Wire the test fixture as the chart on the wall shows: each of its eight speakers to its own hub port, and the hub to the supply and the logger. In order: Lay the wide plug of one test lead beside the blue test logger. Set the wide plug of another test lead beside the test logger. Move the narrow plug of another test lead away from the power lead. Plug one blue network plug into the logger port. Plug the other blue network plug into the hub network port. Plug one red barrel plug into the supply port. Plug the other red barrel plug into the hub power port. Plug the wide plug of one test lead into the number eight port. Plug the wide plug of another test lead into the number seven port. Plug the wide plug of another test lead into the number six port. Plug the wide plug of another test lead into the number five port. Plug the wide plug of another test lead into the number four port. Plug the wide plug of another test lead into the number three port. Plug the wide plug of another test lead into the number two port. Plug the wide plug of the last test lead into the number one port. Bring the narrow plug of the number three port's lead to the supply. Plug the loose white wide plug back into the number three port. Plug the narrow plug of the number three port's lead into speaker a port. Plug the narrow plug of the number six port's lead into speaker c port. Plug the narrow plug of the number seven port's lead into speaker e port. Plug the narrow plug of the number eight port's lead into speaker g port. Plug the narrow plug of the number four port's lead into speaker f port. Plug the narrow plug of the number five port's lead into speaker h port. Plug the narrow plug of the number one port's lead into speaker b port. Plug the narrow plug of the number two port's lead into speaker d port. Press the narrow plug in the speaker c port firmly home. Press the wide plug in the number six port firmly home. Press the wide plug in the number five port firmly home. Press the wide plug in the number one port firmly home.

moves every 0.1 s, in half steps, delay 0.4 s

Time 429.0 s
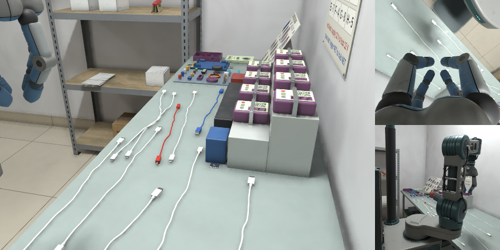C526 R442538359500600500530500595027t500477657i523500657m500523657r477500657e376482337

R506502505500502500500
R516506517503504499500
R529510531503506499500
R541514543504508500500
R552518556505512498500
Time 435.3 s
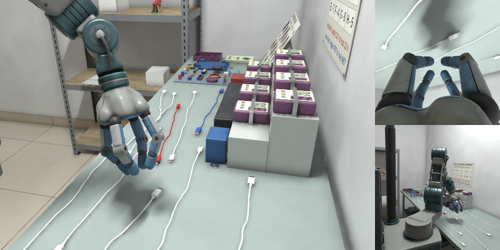C526 R475592389524589462593468484029t500476657i524500657m500524657r476500657e412484395

R489502393500534500500
R488500393500534500500
R489500393500532500500
R494502398500532500500
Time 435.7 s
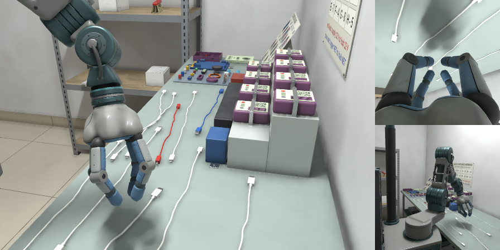C526 R472592366513590458587469461029t500476657i524500657m500524657r476500657e415484386

R512504410500532500500
R529506425500532500500
R542518452500530500500
R545532474501526498500
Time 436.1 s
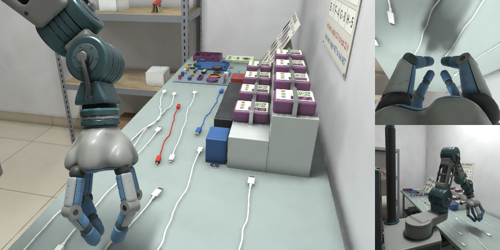C526 R469593343503590457575469441029t500476657i524500657m500524657r476500657e419485376

R531536489501518498500
R513532496500510500500
R503518499
hold
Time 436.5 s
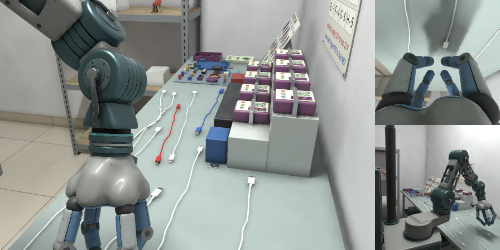C526 R476595329492590458559470425029t500476657i524500657m500524657r476500657e432491370

hold
hold
R502506501
R502514501
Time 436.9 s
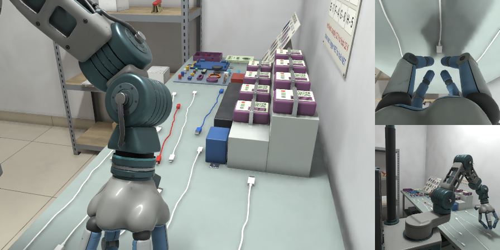C526 R479601328489590459554470421029t500476657i524500657m500524657r476500657e437494369

R504524500501502503500
R504532500502502505500
R504536500
R503532499502500501500
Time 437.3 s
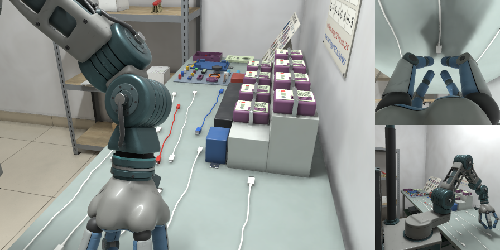C526 R479601328490591459554470421029t500476657i524500657m500524657r476500657e437494369

R501524498
R499518497
R500510500
R499506502
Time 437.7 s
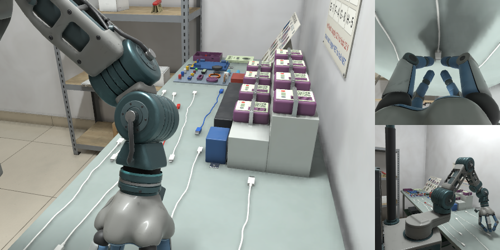C526 R480608328487590459554472420029t500476657i524500657m500524657r476500657e442498368

R500502500500500500500
hold
hold
Rt500505500i495500500m500495500r505500500
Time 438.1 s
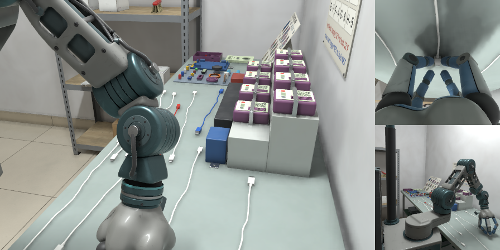C526 R480612328487591460554473420029t500476657i524500657m500524657r476500657e444500367

hold
Rt500505500i495500500m500495500r505500500
Rt500505500i495500500m500495500r505500500
Rt500505500i495500500m500495500r505500500
Rt500505500i495500500m500495500r505500500
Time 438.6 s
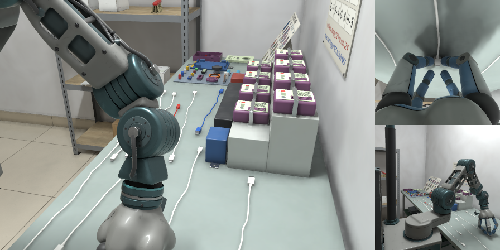C526 R480612328487591460554473420027t500477658i523500657m500523657r477500657e444500367

Rt500501500i499500500m500495500r505500500
Ri500500499m500495500r505500500
Rt500500499m500495500r505500500
Rm500495500r505500500
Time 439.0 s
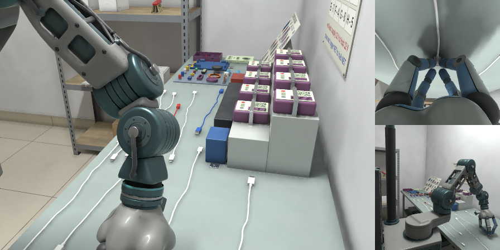C526 R480612328487591460554473420013t500484658i517500658m500516657r484500657e444500367

Rm500494500r506500500
Rt500503499i496500498m500495497r505500497
Rt500506497i491500496m500491494r509500494
Rt500509496i487500494m500487491r513500491
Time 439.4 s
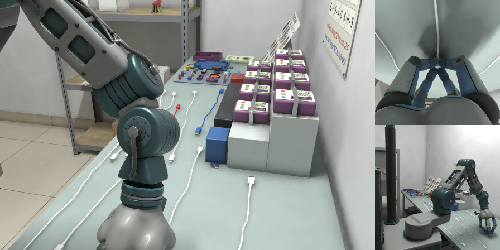C526 R480612328487591460554473420008t500484658i517500658m500511658r489500658e444500367

hold
hold
R500500500501500503500
R500500500502500505500t500503498i491500495m500495496r505500496
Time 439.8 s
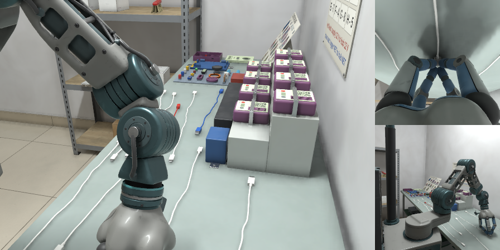C526 R480612328487591460554473420007t500484658i517500657m500510658r490500658e444500367

R500500500501500507500t500496500i499500498m500506499r494500499
R500500500501500507500t500491500i505500499m500513500r487500500
Rt500490501i507500500m500513501r487500501
Rt500494501
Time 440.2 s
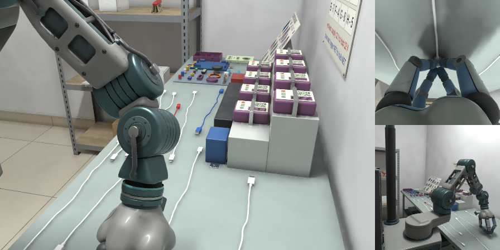C526 R480612328486591460554474420005t500486657i518500658m500510657r490500657e445500367

hold
Ri501500500
Rt500506500i495500500m500495500r505500500
Ri495500500
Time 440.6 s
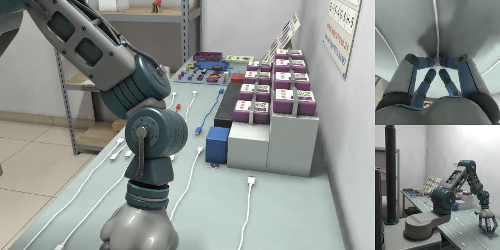C526 R480612328482590461555476420026t500476657i523500657m500522657r478500657e446501367

Rt500506500i495500500m500495500r505500500
Rt500506500i495500500m500495500r505500500
Rt500506500i495500500m500495500r505500500
Rt500506500i495500500m500495500r505500500
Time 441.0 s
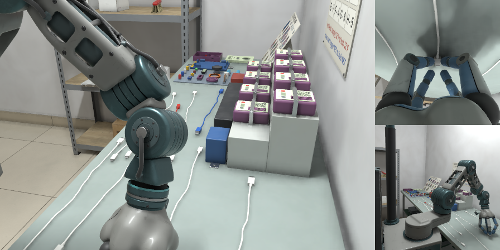C526 R480612328482590461555476420021t500480658i521500657m500521658r479500658e446501367

Rt500501499i499500500m500495500r505500500
Ri500500499m500495500r505500500
Rm500495500r505500500
Rm500494499r506500499
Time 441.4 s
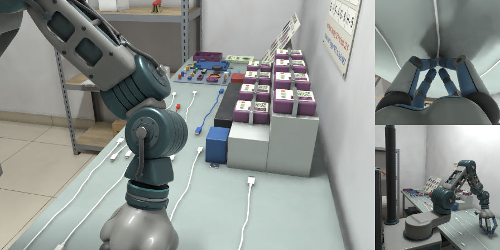C526 R480612328482590461555476420012t500485659i518500658m500516658r484500658e446501367

Ri498500499m500497499r503500499
Rt500504498i493500497m500494496r506500496
Rt500507497i489500495m500489494r511500494
Rt500509495i486500493m500487492r513500492
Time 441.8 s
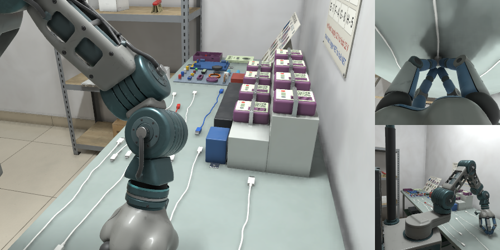C526 R480612328482590461555476420007t500485658i518500658m500511658r489500659e446501367

Rt500508496
hold
hold
R500498500
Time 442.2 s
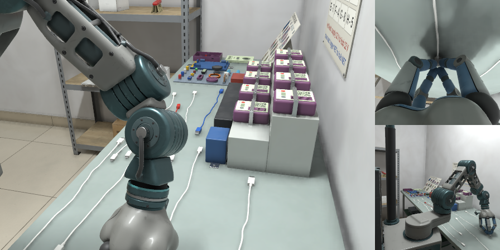C526 R480612328482590461555476420005t500486657i519500658m500510657r490500658e446501367

R500492500
R500482500
R499472497
R493466483500502500500
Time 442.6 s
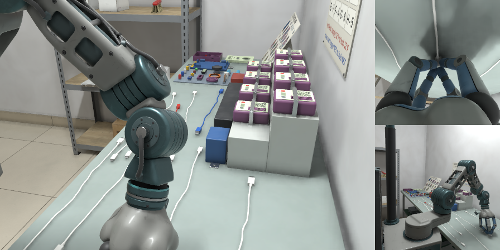C526 R480612328482590461555476420004t500487657i519500658m500509657r490500657e446501367

R487464464
R476472438499504497500
R469482421498504495500
R462488407498506495500
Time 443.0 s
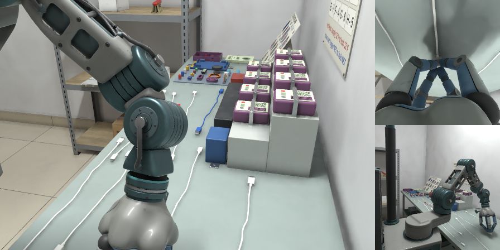C526 R480607328482590461555476420003t500487657i519500658m500509657r490500657e444500367

R461490401498506495500
R461492401496506494500
R461490401497504492500
R462486402498498495500
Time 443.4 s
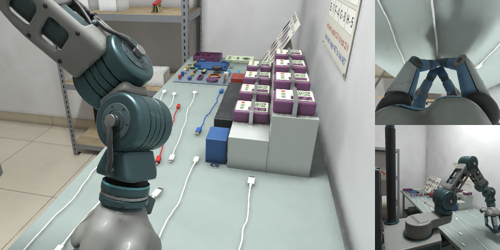C526 R474602314484591461552474419003t500487657i519500658m500509657r490500657e439496361

R463482400499492497500
R468476400499484497500
R469470403499478497500
R470466404498474499500
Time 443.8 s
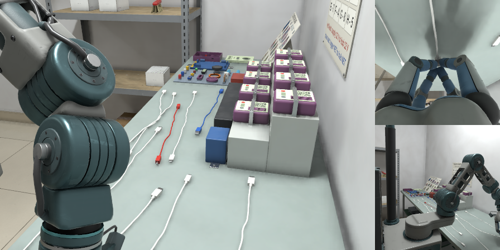C526 R465600290487591460549471418003t500487657i519500658m500509657r490500657e431493346

R470466404500472500500
R474466406500472500500
R477470414500472500500
R485474432498468499500
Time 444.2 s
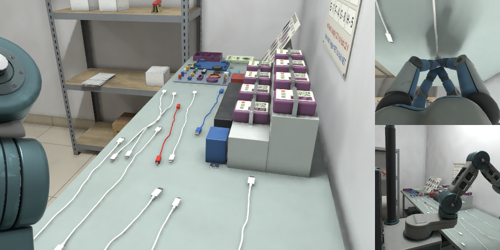C526 R459595271493591458558470424003t500487657i519500658m500509657r490500657e424491337

R494480445498464499500
R499484457500462500500
R503486463501462498500
R506486467501462498500
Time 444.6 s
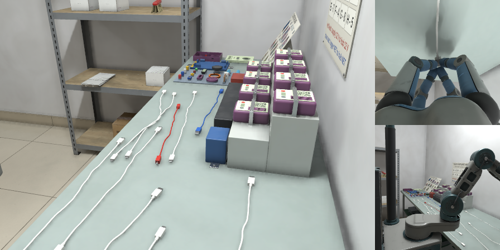C526 R454587251503591458575470441003t500487657i519500658m500509657r490500657e414490326

R506486467498460499500
R506488467500460500500
R505486464501460498500
R504486466501460498500
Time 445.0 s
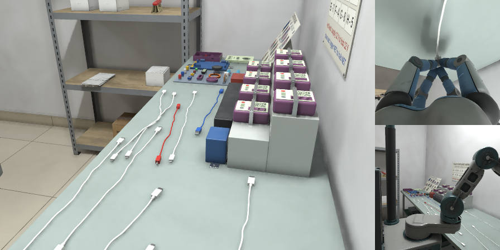C526 R455584243515591461588470464003t500487657i519500658m500509657r490500657e408490319

R507488470500462500500
R512492477500462500500
R516494486501460498500
R518496496501460498500
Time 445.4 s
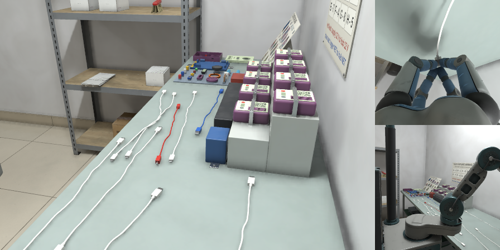C526 R456581235526591467595470492003t500487657i519500658m500509657r490500657e403492312

R522498505499462497500
R527500509498462499500
R527500509500460500500
R528500507500460500500
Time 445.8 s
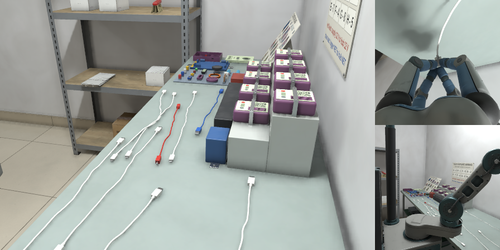C526 R459580232534591476594470519003t500487657i519500658m500509657r490500657e401495305

R527500509501462498500
R528500512501462498500
R528502516500460500500
R528504532501460503500
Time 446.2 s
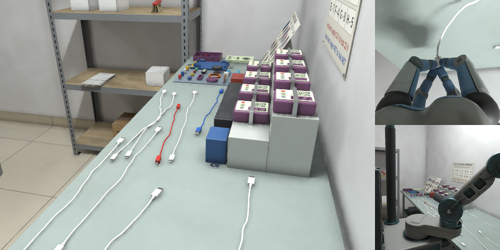C526 R465580234540591486584470545003t500487657i519500658m500509657r490500657e401499299

R529504549501462503500
R530506560501462503500
R531508567500460504500
R532508573499460506500
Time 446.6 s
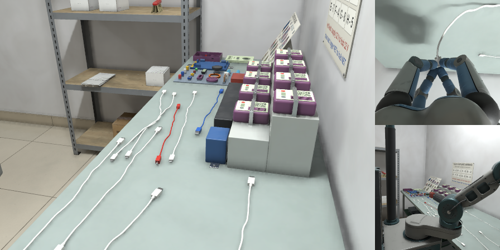C526 R471580238541591497570470565003t500487657i519500658m500509657r490500657e402503295

R532508575499462506500
R531508576500462504500
R529508575500462504500
R531510581498464504500
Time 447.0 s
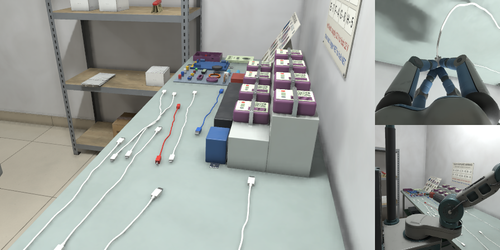C526 R478582253537592509547473584003t500487657i519500658m500509657r490500657e408505296

R531510588499468502500
R528512595500470500500
R526514599503472499500
R525514600504472497500
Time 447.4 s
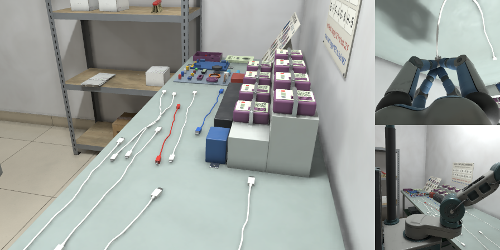C526 R483583268531594517525475593003t500487657i519500658m500509657r490500657e412505299

R526512603504472497500
R526512603501474498500
R526514603501474498500
R526514603504474497500
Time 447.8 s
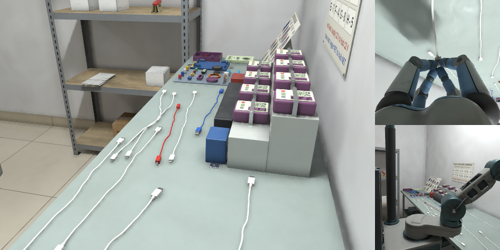C526 R489586288527593524504474597003t500487657i519500658m500509657r490500657e417502307

R525514600505474498500
R527514601503472499500
R527514601503472499500
R528514604504472497500
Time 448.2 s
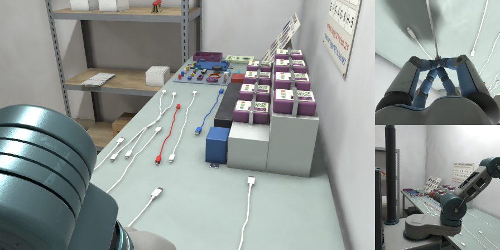C526 R495589311523593530484473595003t500487657i519500658m500509657r490500657e422499316

R527514601504474497500
R525514600503478499500
R524514598503480499500
R521514596503486499500
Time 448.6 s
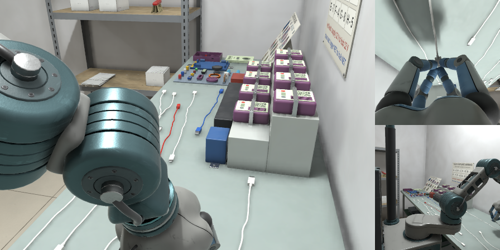C526 R501593335516591537463471588003t500487657i519500658m500509657r490500657e431501325

R515514593503494499500
R513514592503498499500
R514516590
R515516589503500499500
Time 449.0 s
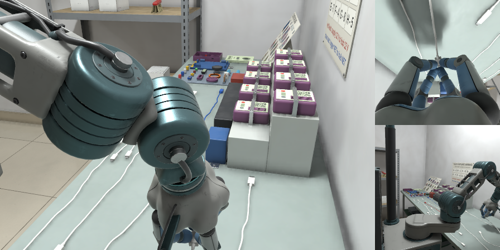C526 R506596356511591541450470581003t500487657i519500658m500509657r490500657e438504335

R514514590
R514514590
R513514585501500498500
R508508551
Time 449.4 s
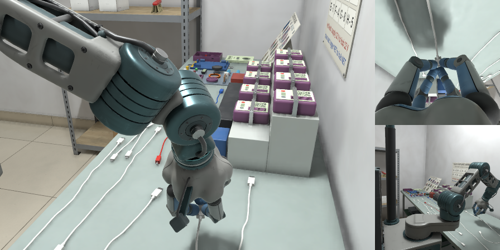C526 R509599374511590542449468580003t500487657i519500658m500509657r490500657e441504342

R503502517
hold
hold
R506506537503500499500
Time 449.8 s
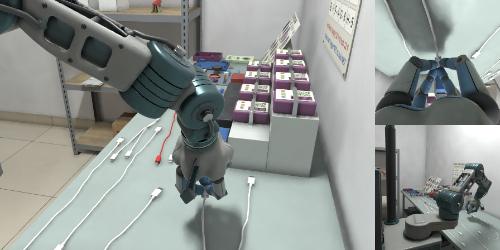C526 R512602393511590543449468580003t500487657i519500658m500509657r490500657e446506354

R512512573
R515516593
R513516592
R512514582503502499500
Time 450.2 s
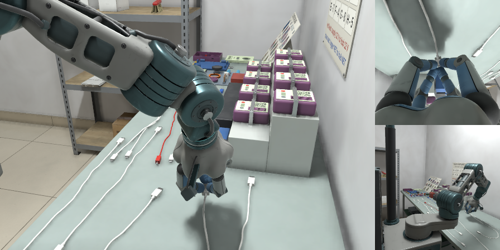C526 R512602395512589544449467580003t500487657i519500658m500509657r490500657e447507356

R512516573
R508518551
R503520529
R503520511501500498500
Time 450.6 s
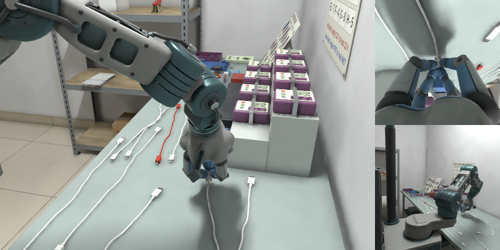C526 R515606414512589545449467580003t500487657i519500658m500509657r490500657e451510367

R503520504
R500516500
R498508499
R498504499
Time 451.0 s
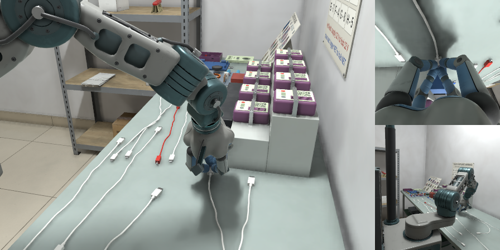C526 R516610422512588545449466579003t500487657i519500658m500509657r490500657e453514372

hold
hold
Rt500497500i502500500
hold
